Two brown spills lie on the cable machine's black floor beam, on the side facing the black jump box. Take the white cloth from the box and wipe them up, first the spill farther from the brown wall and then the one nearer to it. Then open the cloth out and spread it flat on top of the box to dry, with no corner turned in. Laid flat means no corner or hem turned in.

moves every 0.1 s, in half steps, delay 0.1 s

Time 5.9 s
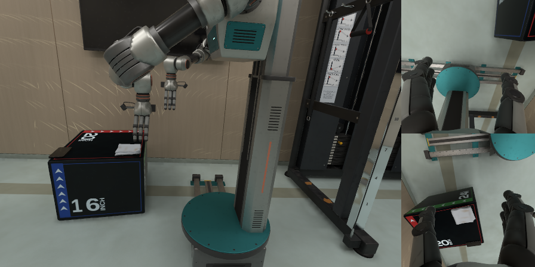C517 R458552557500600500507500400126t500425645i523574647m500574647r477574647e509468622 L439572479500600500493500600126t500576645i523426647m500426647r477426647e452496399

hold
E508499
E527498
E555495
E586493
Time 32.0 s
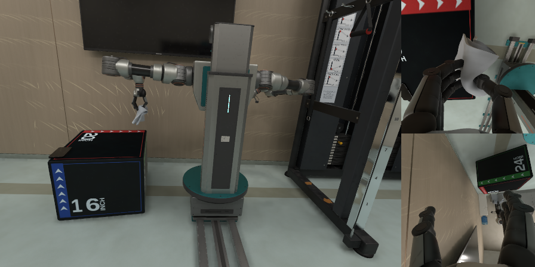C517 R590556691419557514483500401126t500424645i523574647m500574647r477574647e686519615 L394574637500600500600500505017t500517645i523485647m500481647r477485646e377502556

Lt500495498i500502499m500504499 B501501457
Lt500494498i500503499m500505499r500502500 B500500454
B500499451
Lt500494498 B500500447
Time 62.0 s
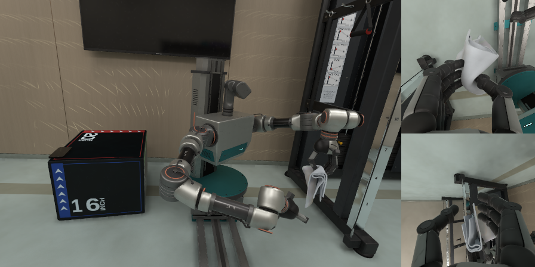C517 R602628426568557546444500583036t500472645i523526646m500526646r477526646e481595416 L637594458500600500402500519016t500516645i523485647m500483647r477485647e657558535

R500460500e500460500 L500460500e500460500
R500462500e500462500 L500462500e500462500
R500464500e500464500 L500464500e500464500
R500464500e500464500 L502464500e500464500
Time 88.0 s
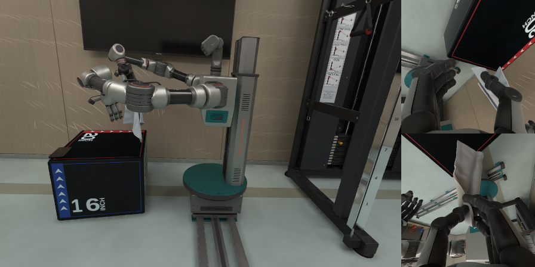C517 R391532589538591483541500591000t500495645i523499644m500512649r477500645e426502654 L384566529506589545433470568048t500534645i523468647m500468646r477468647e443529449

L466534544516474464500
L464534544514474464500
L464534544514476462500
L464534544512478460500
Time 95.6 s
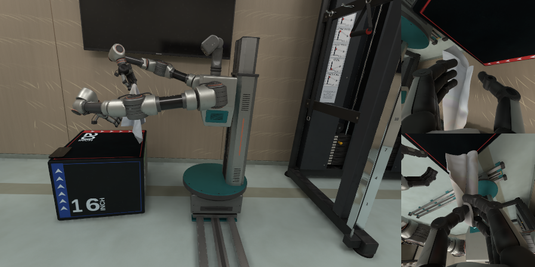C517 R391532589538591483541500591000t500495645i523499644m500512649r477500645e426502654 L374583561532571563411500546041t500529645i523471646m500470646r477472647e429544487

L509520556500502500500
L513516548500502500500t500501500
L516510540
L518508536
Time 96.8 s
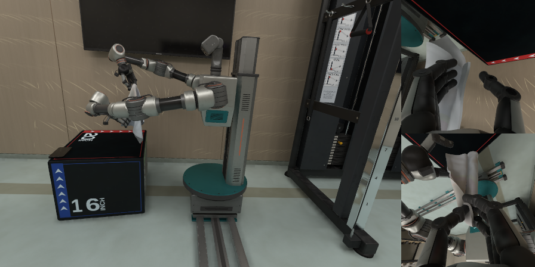C517 R391533589538591483541500591000t500495645i523499644m500512649r477500645e426502654 L380588579533571562412500547042t500531645i523471647m500471646r477471646e429547495

hold
Lt500499500i500501500m500501500r500501500
Lt500495500i500505500m500505500r500505500
hold
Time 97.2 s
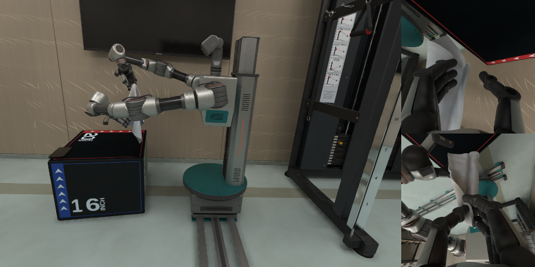C517 R391533589538591483541500591000t500495645i523499644m500512649r477500645e426502654 L380588579533571562412500547040t500530645i523472647m500472646r477472646e429547495

Lt500495500i500505500m500505500
Lt500495500i500505500m500505500r500504500
Lt500495500i500505500m500505500r500504500
Lt500495500i500505500m500505500r500504500
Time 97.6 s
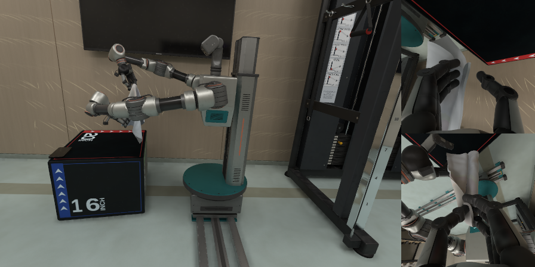C517 R391533589538591483541500591000t500495645i523499644m500512649r477500645e426502654 L380588579533571562412500547028t500524645i523478647m500478646r477477646e429547495

Lt500495500i500505500m500505500r500504500
Lt500495500i500505500m500505500r500504500
Lt500495500i500505500m500505500r500504500
Lt500495500i500505500m500505500r500504500
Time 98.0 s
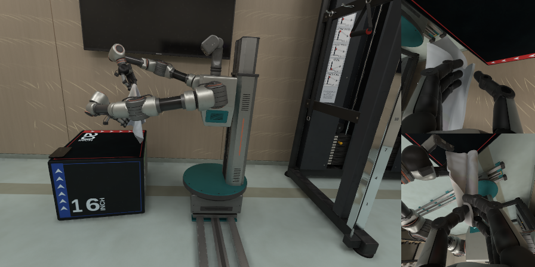C517 R391533589538591483541500591000t500495645i523499644m500512649r477500645e426502654 L380588579533571562412500547017t500519645i523483647m500484646r477482646e429547495

Lt500495500i500505500m500505500r500504500
Lt500495500i500505500m500505500r500504500
Lt500495500i500505500m500505500r500504500
Lt500495500i500505500m500505500r500504500
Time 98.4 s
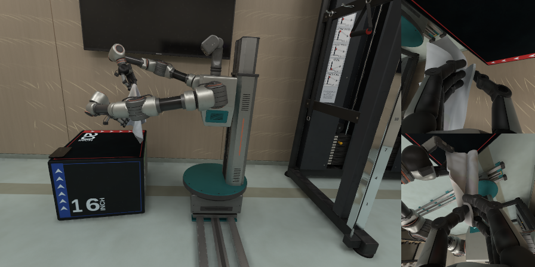C517 R391533589538591483541500591000t500495645i523499644m500512649r477500645e426502654 L380588579533571562412500547007t500514645i523489647m500489647r477486646e429547495

Lt500495500i500505500m500505500r500504500
Lt500495500i500505500m500505500r500504500
Lt500494500i500505500m500505500r500504500
Lt500493499i500506499m500506499r500505500
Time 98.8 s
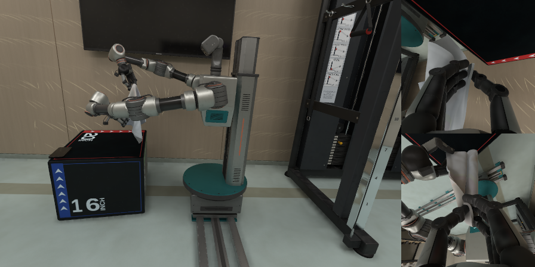C517 R391533589538591483541500591000t500495645i523499644m500512649r477500645e426502654 L380588579533571562412500547002t500511646i523494647m500492648r477490646e429547495

Lt500495499i500506500m500505499r500505500
Lt500498498m500503498r500505500
Lr500505500
Lr500505500
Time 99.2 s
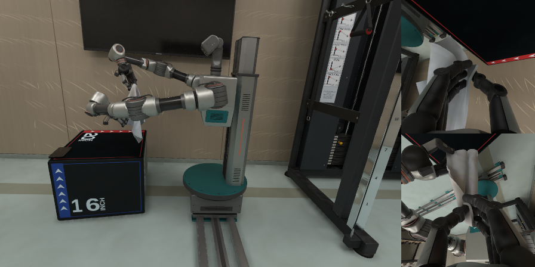C517 R391533589538591483541500591000t500495645i523499644m500512649r477500645e426502654 L380588579533571562412500547002t500511646i523500647m500491648r477495647e429547495

Lt500495498i500501499r500500499
Lt500491497i500503498m500506498r500501499
Lt500488495i500505497m500508497r500502498
Lt500486494i500505498m500509497r500503498
Lt500487494
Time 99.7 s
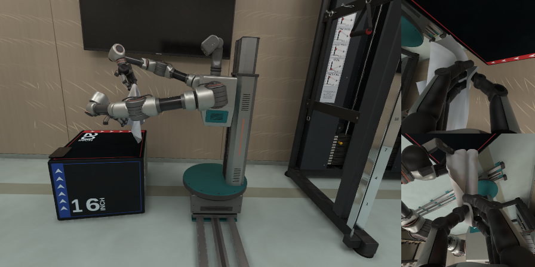C517 R391533589538591483541500591000t500495645i523499644m500512649r477500645e426502654 L380588579533571562412500547001t500509645i523503645m500491648r477498645e429547495

hold
hold
hold
hold
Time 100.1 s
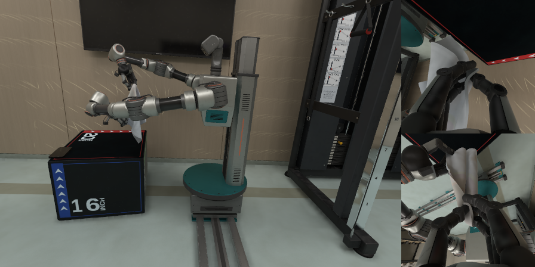C517 R391533589538591483541500591000t500495645i523499644m500512649r477500645e426502654 L380588579533571562412500547000t500508645i523506644m500490648r477499644e429547495

hold
hold
hold
hold
hold
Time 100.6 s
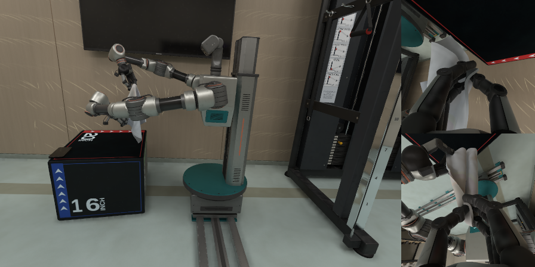C517 R391533589538591483541500591000t500495645i523499644m500512649r477500645e426502654 L380588579533571562412500547000t500508645i523506644m500490648r477499644e429547495

hold
hold
hold
hold
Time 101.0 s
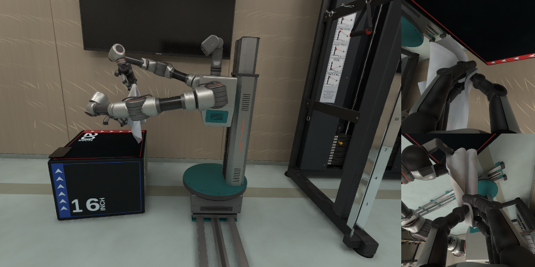C517 R391533589538591483541500591000t500495645i523499644m500512649r477500645e426502654 L380588579533571562412500547000t500508645i523506644m500490648r477499644e429547495

hold
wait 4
R502502530500502502500e514484530 L518480476488484502500
R505506562500504502500e523482558 L541462452478468504500
R509510572502504504500e523496564 L551448447476464504500
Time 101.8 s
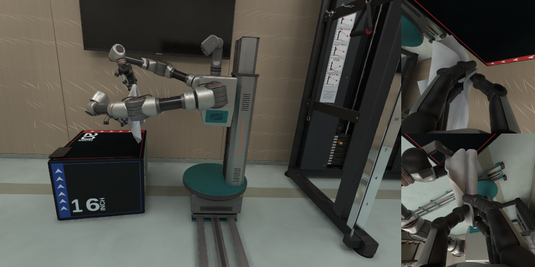C517 R391533594537591483542500591000t500495645i523499644m500512649r477500645e429500661 L382586575527575560408502539000t500508645i523506644m500490648r477500644e430544482

R505518568502504504500e521504560 L547442452478466504500
R501530564502504502500 L544438456480468502500
R499538560502504502500 L546432458480468502500
R499544556502504504500 L546426466478468502500
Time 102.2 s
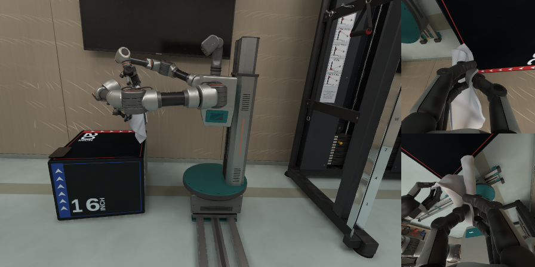C517 R392538608534592483545500589000t500495645i523499644m500512649r477500645e433502674 L392573565510585552401503513000t500508645i523506644m500490648r477500644e434529465

R501546552502504504500 L544422478476468502500
R504552546502504504500 L544418486476468502500
R504554538504504504500 L542424492480468502500
R502534522 L526454496488480502500
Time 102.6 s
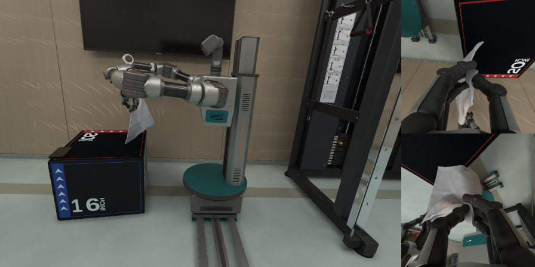C517 R392550619531594483548500588000t500495645i523499644m500512649r477500645e437508683 L402556560496593538401501487000t500508645i523506644m500490648r477500644e437510462

L508484498
hold
hold
hold
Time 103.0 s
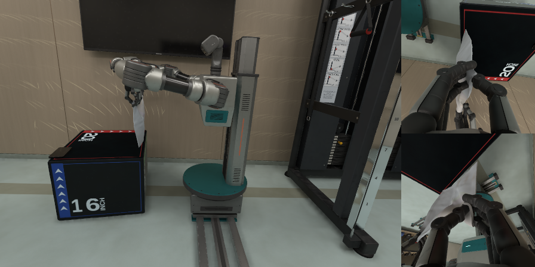C517 R392552621530594484548500588000t500495645i523499644m500512649r477500645e438508684 L404553560493594534402500481000t500508645i523506644m500490648r477499644e438508463

hold
hold
hold
hold
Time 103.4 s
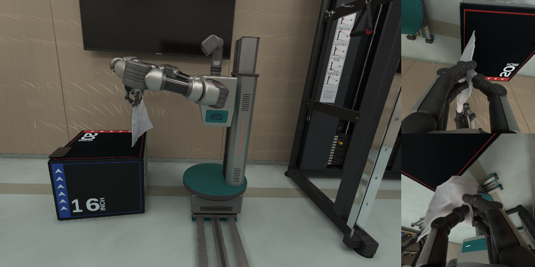C517 R392552621530594484548500588000t500495645i523499644m500512649r477500645e438508684 L404552560494594534402500481000t500508645i523506644m500490648r477499644e438508463

hold
hold
hold
hold
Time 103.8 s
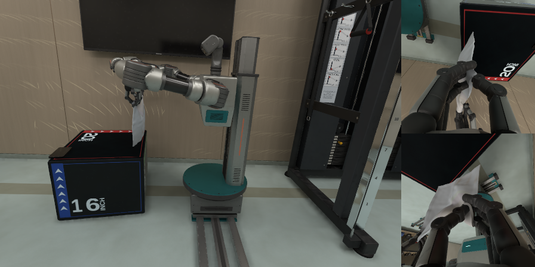C517 R392552621530594484548500588000t500495645i523499644m500512649r477500645e438508684 L404552560494594534402500481000t500508645i523506644m500490648r477499644e438508463

hold
hold
hold
hold
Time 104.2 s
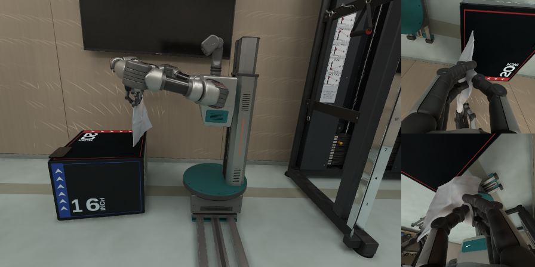C517 R392552621530594484548500588000t500495645i523499644m500512649r477500645e438508684 L404552560494594534402500481000t500508645i523506644m500490648r477499644e438508463

hold
hold
hold
hold
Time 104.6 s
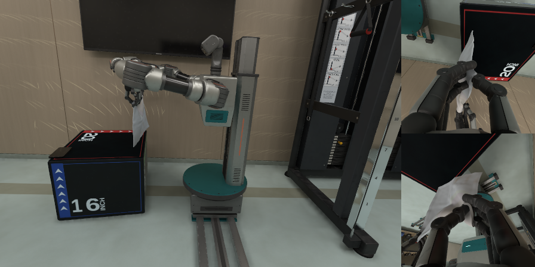C517 R392552621530594484548500588000t500495645i523499644m500512649r477500645e438508684 L404552560494594534402500481000t500508645i523506644m500490648r477499644e438508463

hold
hold
hold
hold
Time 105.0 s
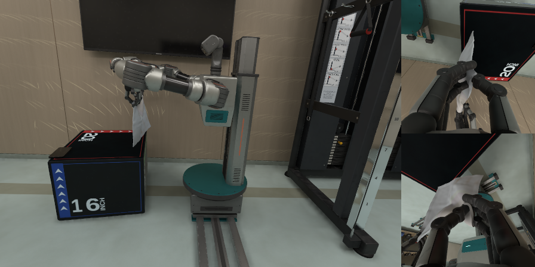C517 R392552621530594484548500588000t500495645i523499644m500512649r477500645e438508684 L404552560494594534402500481000t500508645i523506644m500490648r477499644e438508463

hold
hold
hold
hold
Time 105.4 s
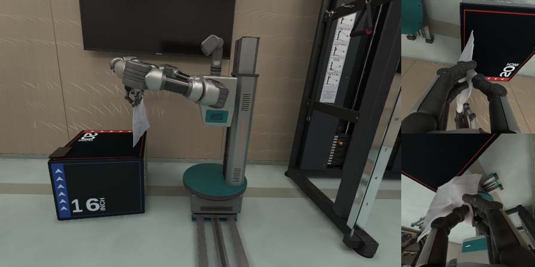C517 R392552621530594484548500588000t500495645i523499644m500512649r477500645e438508684 L404552560494594534402500481000t500508645i523506644m500490648r477499644e438508463

hold
hold
hold
hold
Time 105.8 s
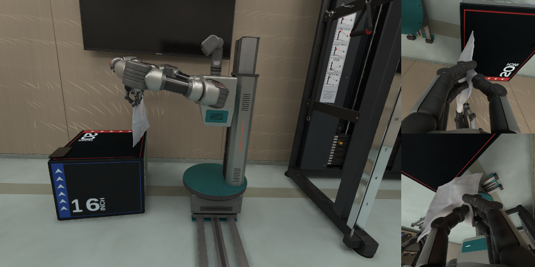C517 R392552621530594484548500588000t500495645i523499644m500512649r477500645e438508684 L404552560494594534402500481000t500508645i523506644m500490648r477499644e438508463

hold
hold
hold
hold
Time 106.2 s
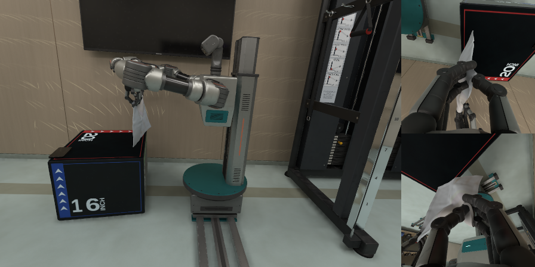C517 R392552621530594484548500588000t500495645i523499644m500512649r477500645e438508684 L404552560494594534402500481000t500508645i523506644m500490648r477499644e438508463

hold
R488534498496502508500 L488534498496500500500
R474568496494502516500 L474568496492500502500
R462578496494500520500 L460578494492500504500e490522514
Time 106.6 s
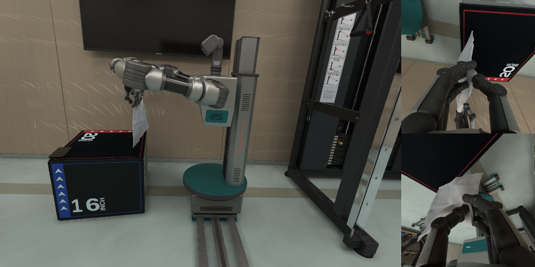C517 R390557621526595482549503587000t500495645i523499644m500512649r477500645e438512685 L402558559493594532402499482000t500508645i523506644m500490648r477499644e436511464

R454574494492500522500e502524508 L452572489492498506500
R446568491492500524500e500524504 L446568489490498510500
R438566491492500526500 L438568489490500512500
R434568491490502526500 L432566487490500512500
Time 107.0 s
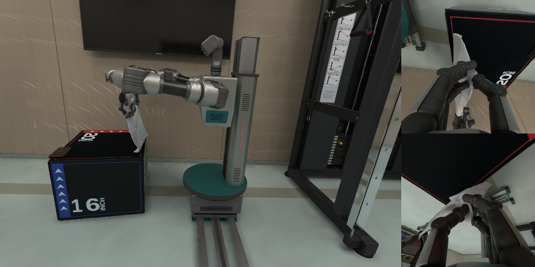C517 R379574619511597476547516587000t500494645i523499644m500512649r477500645e437518685 L391574557489596525402493481000t500508645i523506644m500490648r477499644e434516469

R432566489490502526500 L430566485490498514500
R430566489492500524500 L432566487488498516500
R430568487492500524500 L432566487488498516500
R432568489492502524500 L432566487488496516500
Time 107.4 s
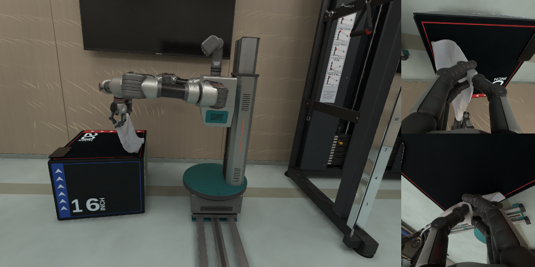C517 R363588616494595469543530585000t500494645i523499644m500512649r477499645e434528682 L375589554479596517403482482000t500508645i523506644m500490648r477499644e431522475

R434566489492502524500 L434566487488496514500
R436564491492500522500 L436564487488498514500
R438564491494500520500 L438562487490498516500
R440562491494502520500 L440560487490496516500
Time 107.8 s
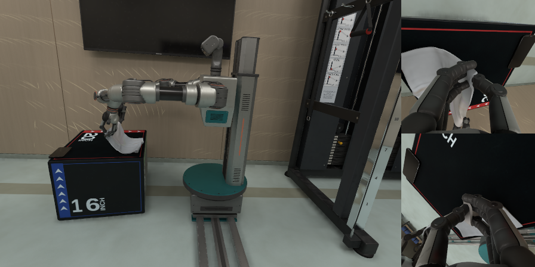C517 R349603613480591464538541583000t500494645i523499644m500512649r477499644e431539675 L361604551470595508406472482000t500508645i523506644m500490648r477499644e428530484

R442558491494502520500 L442556489490496516500
R446556491496502518500 L444554489490496514500
R448552491496502516500 L448552487490496514500
R454548494496500514500 L454546490490496512500
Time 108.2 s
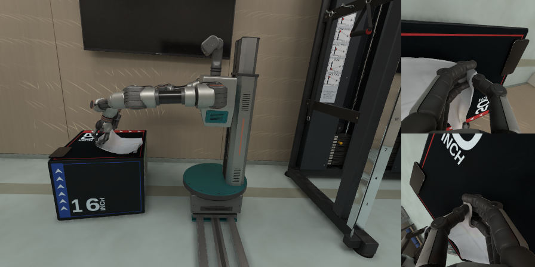C517 R336616611469586460533549580000t500494645i523499644m500512649r477499644e428550666 L348616549461592500409462483000t500508645i523506644m500490648r477499644e427538495

R458542496496500512500 L460540492490496510500
R462536496498502508500 L464538492492496510500
R468532496500502506500 L468532494492496508500
R480522498 L482518496
